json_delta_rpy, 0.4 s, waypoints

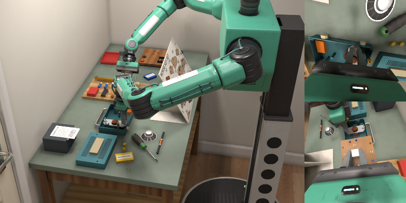R 597 -162 132, 7 70 -71, 99 -11 0, 23. L 576 16 48, 1 0 -100, 11 99 0, 13. Base. Camera 278 1639 1245, 8 -83 -55, -99 -10 0

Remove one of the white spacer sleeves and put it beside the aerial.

{"right": {"position": {"x": -0.3, "y": 0.1, "z": 0.4}, "rotation": {"roll": -0.1, "pitch": 0.0, "yaw": 0.0}, "grip": 0.00}, "left": {"position": {"x": -15.4, "y": 6.6, "z": 47.9}, "rotation": {"roll": 0.0, "pitch": 0.1, "yaw": 0.0}, "grip": 0.00}}
